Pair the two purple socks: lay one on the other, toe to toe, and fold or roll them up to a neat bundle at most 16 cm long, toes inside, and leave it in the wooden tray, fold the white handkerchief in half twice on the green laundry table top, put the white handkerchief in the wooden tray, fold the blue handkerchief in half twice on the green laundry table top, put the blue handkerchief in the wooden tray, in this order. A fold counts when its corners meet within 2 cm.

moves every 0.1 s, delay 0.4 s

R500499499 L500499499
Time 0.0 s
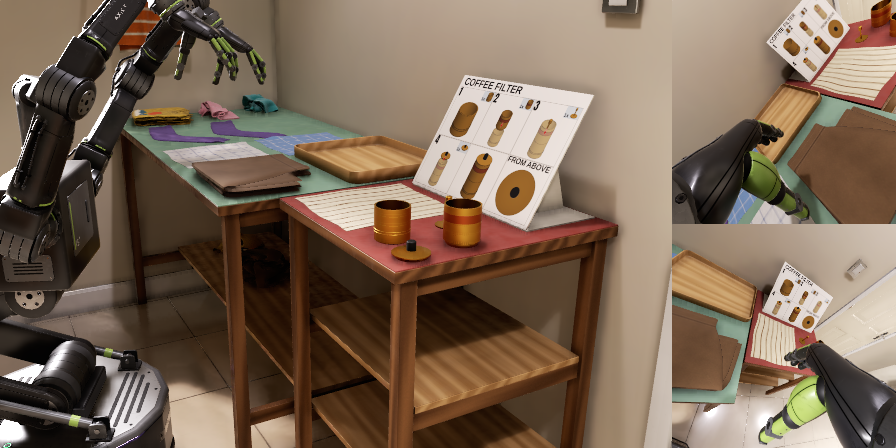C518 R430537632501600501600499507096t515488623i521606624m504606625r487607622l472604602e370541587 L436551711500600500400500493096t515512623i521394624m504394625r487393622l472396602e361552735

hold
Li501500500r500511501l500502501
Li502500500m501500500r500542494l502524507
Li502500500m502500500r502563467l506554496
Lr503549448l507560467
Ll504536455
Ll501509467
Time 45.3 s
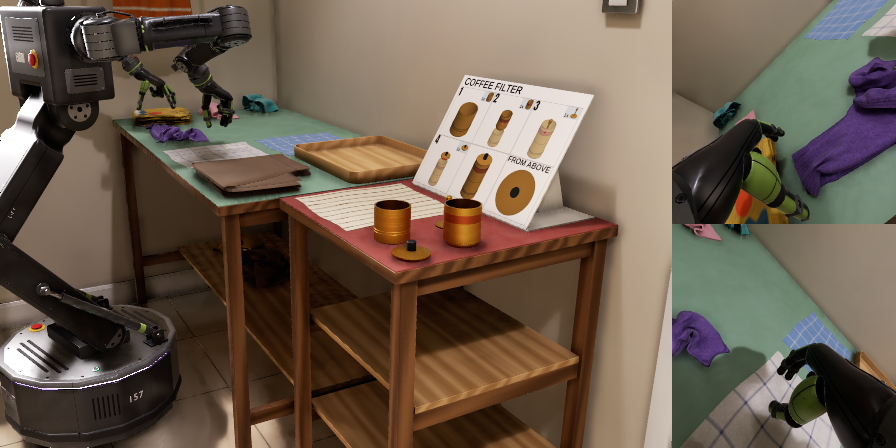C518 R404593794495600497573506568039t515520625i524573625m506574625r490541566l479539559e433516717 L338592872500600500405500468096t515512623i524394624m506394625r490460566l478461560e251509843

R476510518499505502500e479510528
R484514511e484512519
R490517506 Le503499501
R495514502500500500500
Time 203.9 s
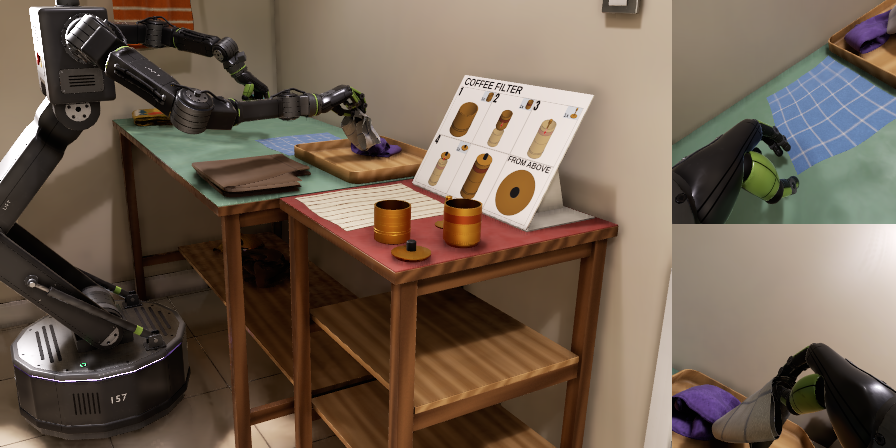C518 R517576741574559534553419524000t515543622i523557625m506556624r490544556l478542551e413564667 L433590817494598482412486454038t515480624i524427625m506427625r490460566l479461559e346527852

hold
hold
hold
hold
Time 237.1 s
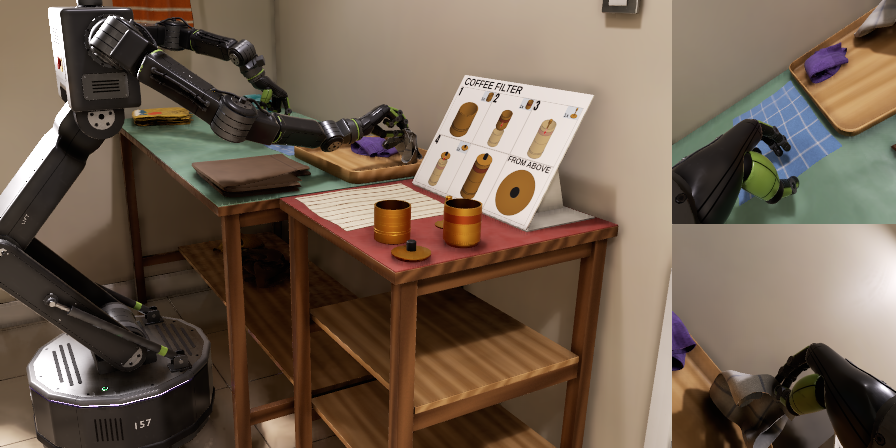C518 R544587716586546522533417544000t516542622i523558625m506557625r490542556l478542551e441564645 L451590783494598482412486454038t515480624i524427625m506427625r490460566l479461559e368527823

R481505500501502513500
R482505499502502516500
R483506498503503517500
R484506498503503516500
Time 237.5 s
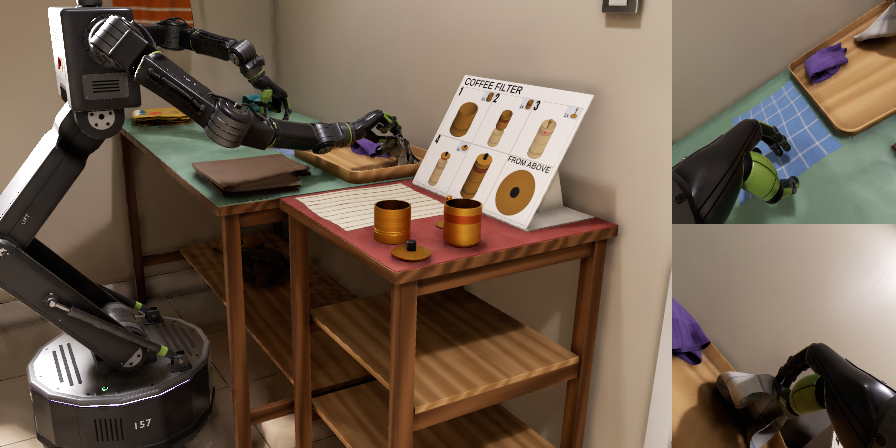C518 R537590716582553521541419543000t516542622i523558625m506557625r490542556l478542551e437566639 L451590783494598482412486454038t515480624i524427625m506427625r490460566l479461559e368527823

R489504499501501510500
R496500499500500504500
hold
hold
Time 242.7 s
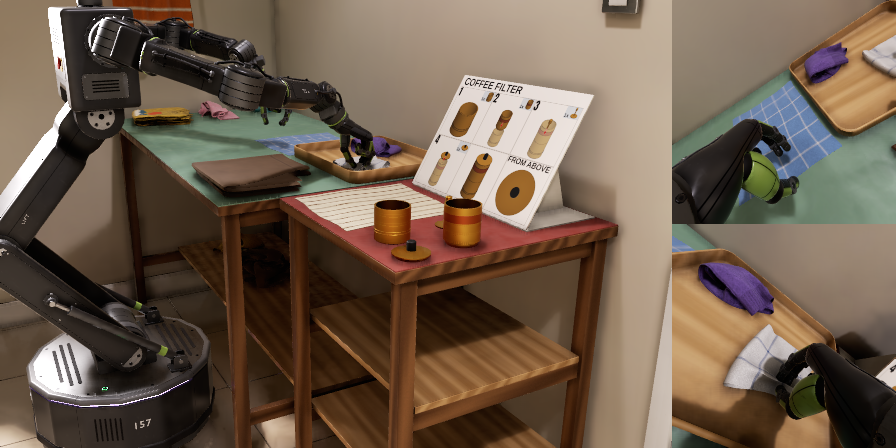C518 R514607711502600501591497541005t516542620i523561624m506561623r491540561l479540555e447545638 L451590783494598482412486454038t515480624i524427625m506427625r490460566l479461559e368527823

Rt500494502i501502501m500502501l500500501
R499501500t500490502i500506501m500505501r500500502l500499503
R499501499t499484502i500511501m500511501r500500502l500499504
R497501499t499481501i500514500m500514500r501498504
R495501498i500509499m500509500l500500503
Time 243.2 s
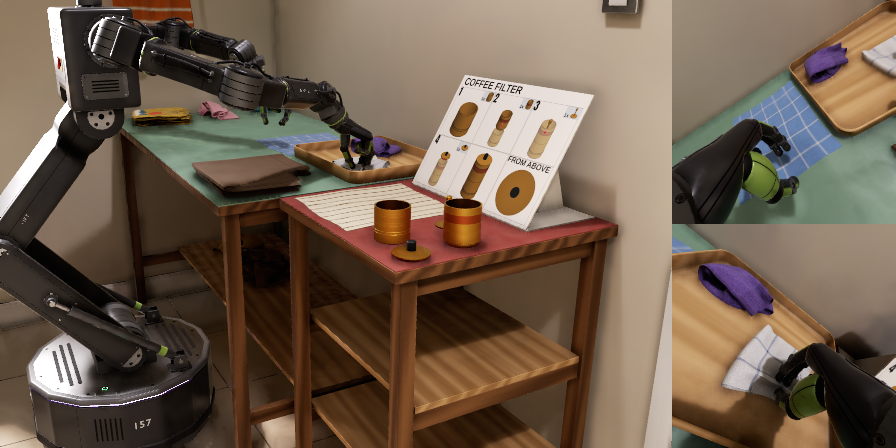C518 R514607711502600502591497541010t516537623i523562625m506562624r490541559l479541554e447545638 L451590783494598482412486454038t515480624i524427625m506427625r490460566l479461559e368527823

R494502497t500484500i500507499m500506500r500499503
R495501497t500487500i500503500
Rt500488500r499501502l501499501
Rr500501501
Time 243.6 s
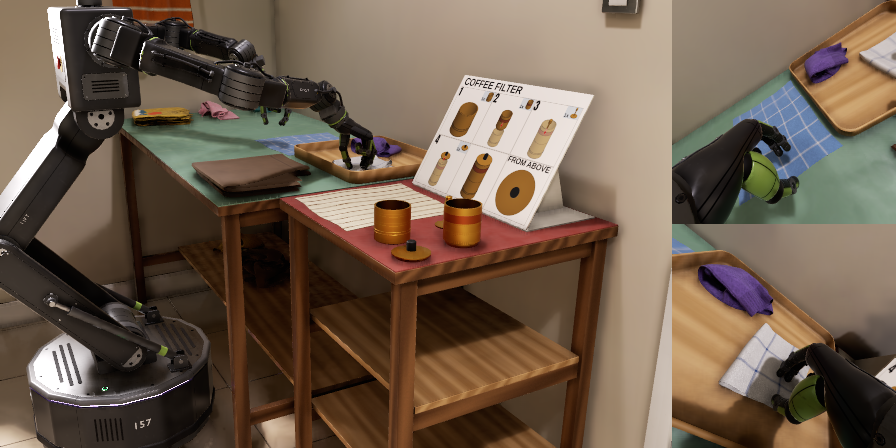C518 R513607711502600502591497541036t515524624i523574626m506575625r490540563l478540558e447545637 L451590783494598482412486454038t515480624i524427625m506427625r490460566l479461559e368527823

Rt501495501r500501501
Rt501497501
Rt501505501i500498500m500498500
Rt501514499i500495499m500495499r500500498l500501498
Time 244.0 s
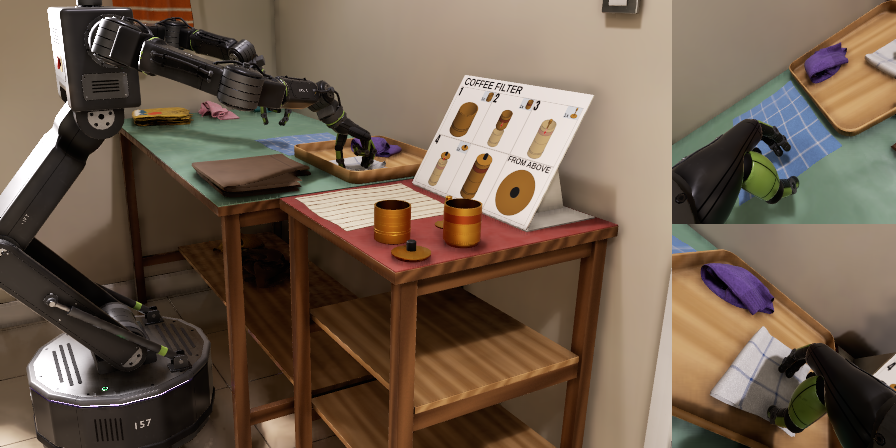C518 R512607710502600501591497541052t515512624i523579625m506579625r490539565l478539559e447545636 L451590783494598482412486454038t515480624i524427625m506427625r490460566l479461559e368527823

R498498499t501523497i499491499m500491498r500500497l500500497
R499490499t502528494i499488498m500489497r500500497l501500497
R504484498500500499500t499496501i501502501m500502501r500500502l500500502
R509482496t499486503r500500502l500500502
R516484492i501507501r500500502
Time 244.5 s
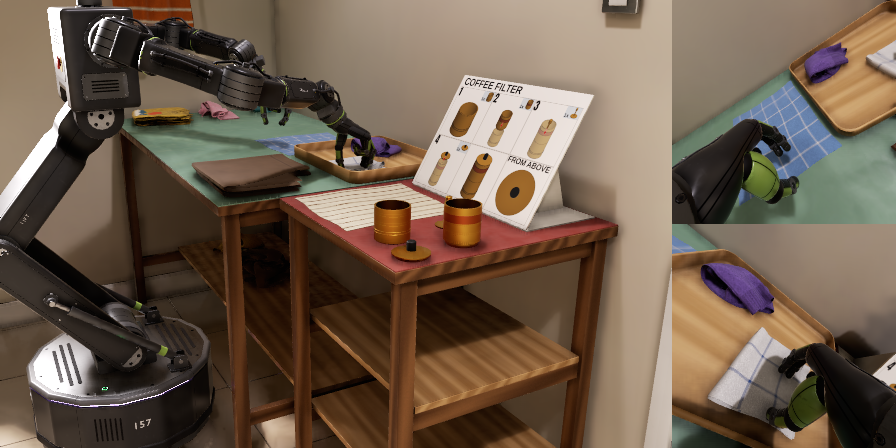C518 R512607710502600501591498541043t515517624i523575625m506575624r490540565l479539558e447545636 L451590783494598482412486454038t515480624i524427625m506427625r490460566l479461559e368527823

R524486489r500500501l500500501e505491507
R529488487
R530488487m500501500
R523490490
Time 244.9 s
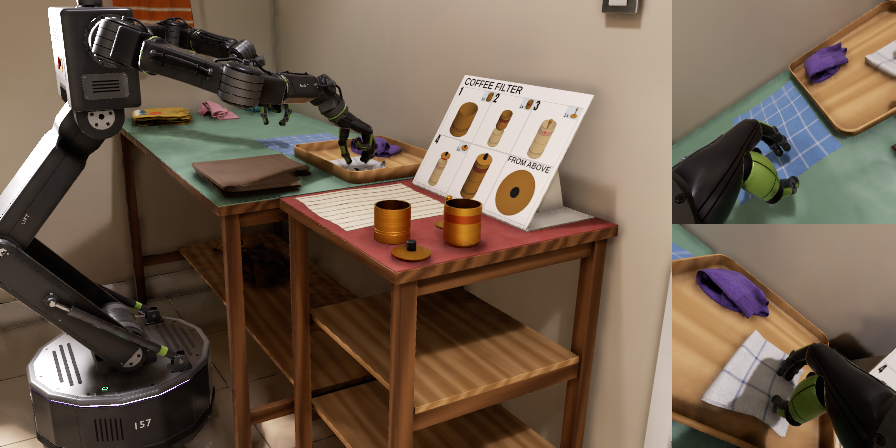C518 R514602709502600501591498541035t515523624i524573625m506573625r490540565l479539559e447543636 L451590783494598482412486454038t515480624i524427625m506427625r490460566l479461559e368527823

hold
hold
hold
R499499500
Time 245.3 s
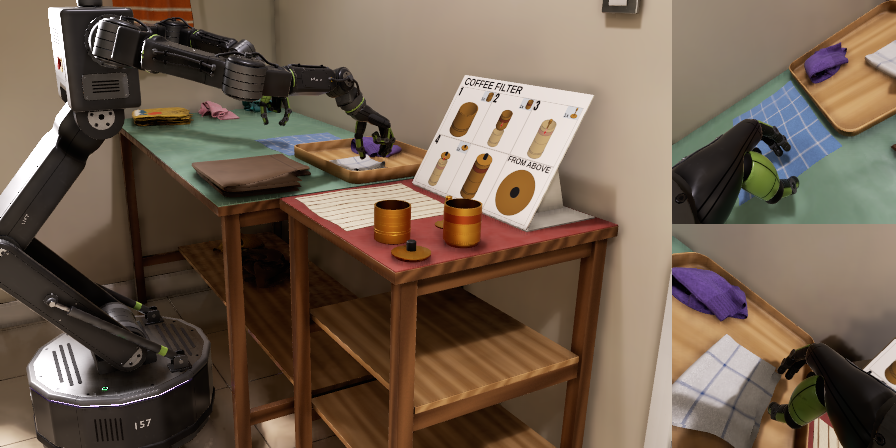C518 R526597703502600501591498541043t515518625i524575625m506575625r490540566l479539560e449540639 L451590783494598482412486454038t515480624i524427625m506427625r490460566l479461559e368527823

hold
hold
hold
R501504512t500506500i500495500m500495500
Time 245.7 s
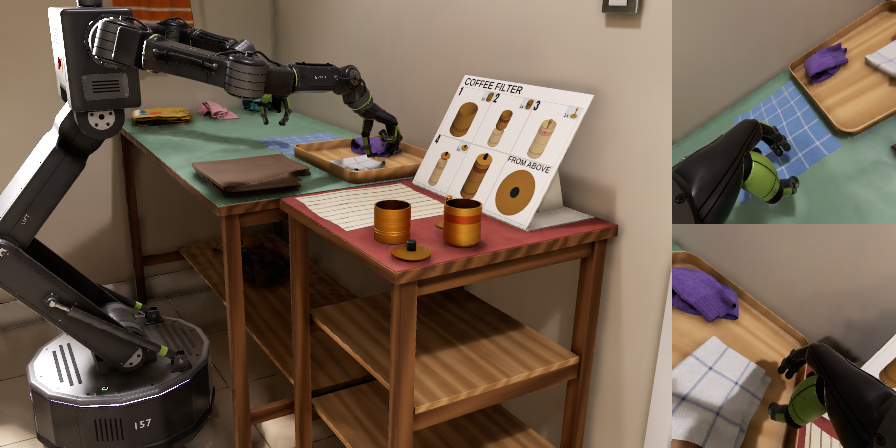C518 R529596702502600501591498541043t515518625i524575625m506576625r490540566l479539560e450540640 L451590783494598482412486454038t515480624i524427625m506427625r490460566l479461559e368527824

R503509523
R502511524t500506500i500495500m500495500
R502510518t500501500i499500500m501500500
R500508510t500507498i499497499m500497499r500500499l500500499
R499508505t500501500i500498500m500498500r499500500l501500500
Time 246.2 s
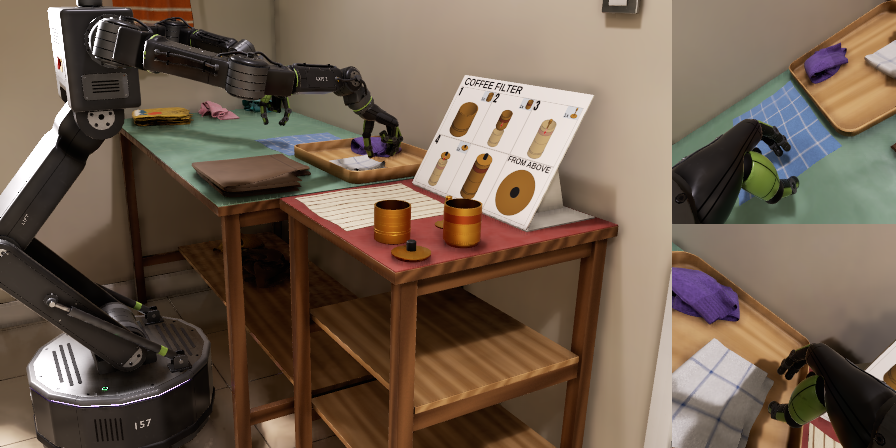C518 R530598707502600501591498541035t515522625i524572625m506572625r490540566l479539560e450541646 L451590782494598482412486454038t515480624i524427625m506427625r490460566l479461559e368527823

R499508502t501508498i500496499m500496499r500500499l500500499
R499508502t501516496i499493499m500493498r500500497l501500497
Rt500502500i500499500m500499500r500501500l501500500
R499500500t499492502i501503501m500503501r500500502l500500501
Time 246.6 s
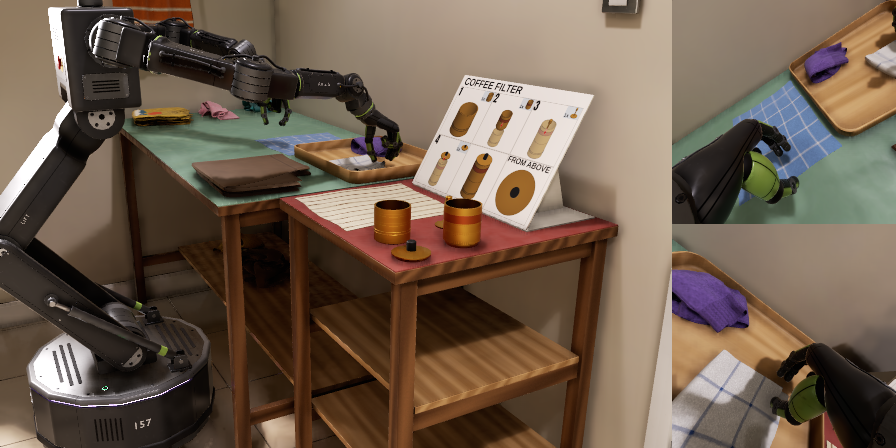C518 R531602712502600501591498541028t515527624i523569625m506570625r490540566l478539559e451543651 L451590783494598481412486454038t515480624i524427625m506427625r490460566l479461559e368527823

Rm500504502r500500502
Rl500500501
hold
hold
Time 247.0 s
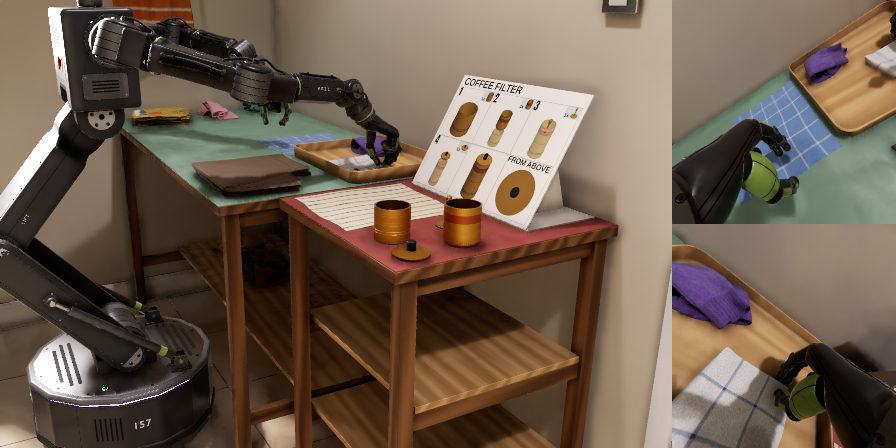C518 R531605713502600501591498541020t515531623i523566625m506567624r490540565l479539559e451544653 L451590783494598482412486454038t515480624i524427625m506427625r490460566l479461559e368527823

R497499501t500504500i500496500m500495500
Rt500506500i500491500
R497499500i500496500m500495500
R497499499t500504500i500495500m500495500
Rt500504500i500495500m500495500
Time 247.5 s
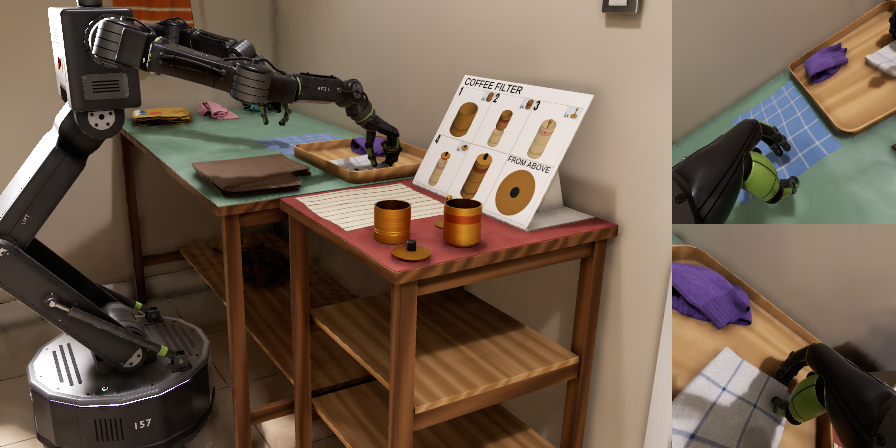C518 R531605713502600501591497541028t515526624i524568625m506569625r490540566l479539560e451544653 L451590783494598482412486454038t515480624i524427625m506427625r490460566l479461559e368527823

R498499499t500504500m500494500
Rt500504500i500495500m500494500
R498498500t500504500i500495500m500494500
Rt500504500i500495500m500494500
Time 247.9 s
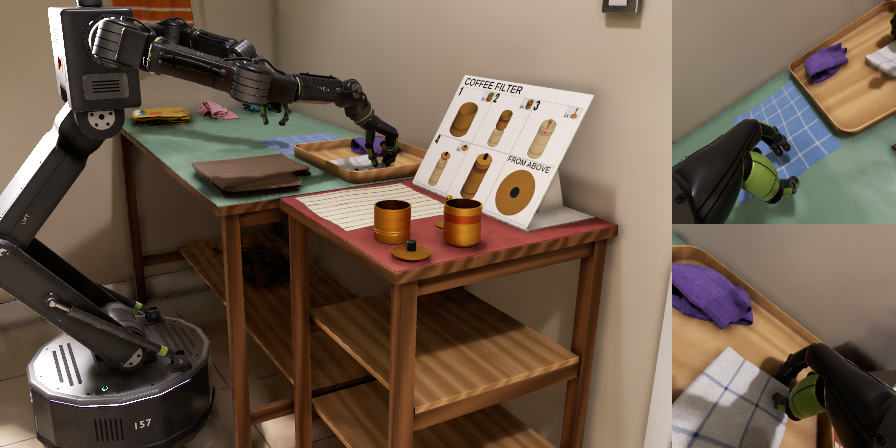C518 R530606713502600501591497541015t515532624i524562625m506562626r490540566l479539560e451545652 L451590783494598482412486454038t515480624i524427625m506427625r490460566l479461559e368527823

Rt500505500i500494500m500494500
Rt500505500i499494499m500494499
Rt500506500i499494499m500495499
Rt500507500
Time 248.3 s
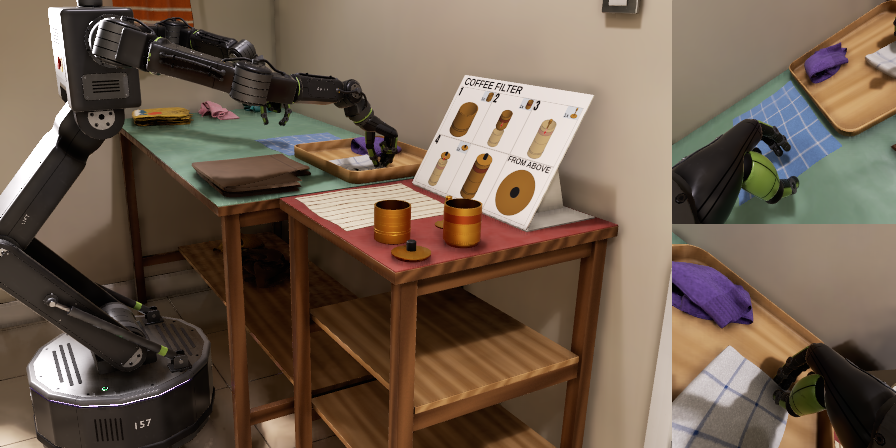C518 R530606713502600501591498541002t515537624i524554626m506554626r490540566l479539560e450545652 L451590783494598482412486454038t515480624i524427625m506427625r490460566l479461559e368527823

Rt501510497m499494497r500500499l500500499
Rt501518493i497492497m498490495r500500497l500500497
Rt502526491i496489496m498487494l501500497
Rm499488494r500500497l501501497
